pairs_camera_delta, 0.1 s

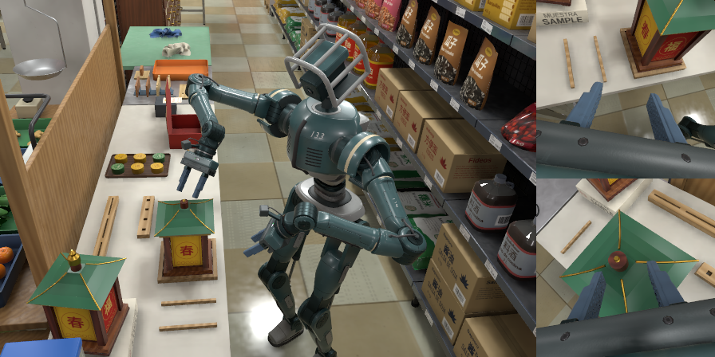R -257 40 1521, -38 92 -5, -84 -32 44, 54. L -46 196 1386, -70 45 55, 30 -51 81, 58. Base. Camera 1154, 4 -84 -55

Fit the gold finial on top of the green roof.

R: position x=-5 y=-21 z=+42 rotation rx=+2.7 ry=-0.4 rz=-1.5 | L: position x=+0 y=+0 z=+0 rotation rx=+0.0 ry=+0.0 rz=+0.0 | base forward=+0 left=+0 turn_left=+0.0
